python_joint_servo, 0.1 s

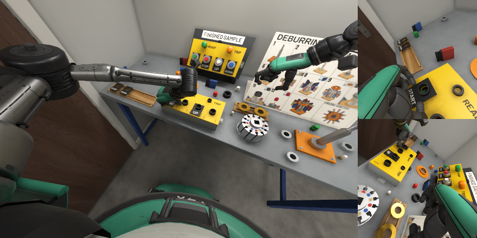R joints 87 62 -78 84 115 -69 -53, 541 -274 143, 0 1 -100, 36 93 1, 32, tips 16 15 109, 16 79 109, 6 44 74, -10 41 65, -22 39 59. L joints 91 29 -101 106 53 -105 154, 494 109 56, 23 -8 -97, -31 -95 0, 24, tips 16 -20 107, 17 -74 108, 6 -45 62, -10 -42 56, -22 -42 51. Torso joints 262. Base. Head 9 49. Camera 121 12 465, 56 10 -82, 15 -99 -2
right.servo_j([1.515, 1.087, -1.365, 1.457, 1.999, -1.204, -0.931])
right.gripper.move(0.032)
right.move_thumb(0.016, 0.015, 0.109)
right.move_index(0.016, 0.079, 0.109)
right.move_middle(0.006, 0.044, 0.074)
right.move_ring(-0.010, 0.041, 0.065)
right.move_little(-0.022, 0.039, 0.059)
left.servo_j([1.589, 0.503, -1.765, 1.844, 0.926, -1.832, 2.691])
left.gripper.move(0.024)
left.move_thumb(0.016, -0.020, 0.107)
left.move_index(0.017, -0.074, 0.108)
left.move_middle(0.006, -0.045, 0.062)
left.move_ring(-0.010, -0.042, 0.056)
left.move_little(-0.022, -0.042, 0.051)
torso.move(0.262)
base.move(0.000, 0.000, 0.000)
head.move(0.149, 0.859)

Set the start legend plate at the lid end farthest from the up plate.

right.move_thumb(0.015, 0.015, 0.108)
right.move_ring(-0.010, 0.041, 0.066)
right.move_little(-0.022, 0.039, 0.060)
left.move_thumb(0.016, -0.019, 0.107)
left.move_little(-0.021, -0.042, 0.051)
head.move(0.148, 0.857)
